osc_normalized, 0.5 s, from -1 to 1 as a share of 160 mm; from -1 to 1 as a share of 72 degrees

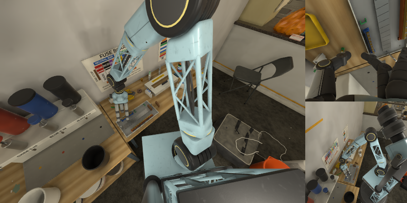R 437 367 75, -9 13 -99, -99 -9 8, 28, tips 0 -27 176, 30 125 157, 0 25 178, -30 124 157. Camera 10 194 757, 55 -8 -83, -15 -99 0

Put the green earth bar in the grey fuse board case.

[0.281, 0.327, -0.065, 0.045, -0.007, -0.146, 0.62, 0.000, 0.000, 0.000, 0.000, 0.000, 0.000, 0.000, 0.000, 0.000, 0.000, 0.000, 0.000]
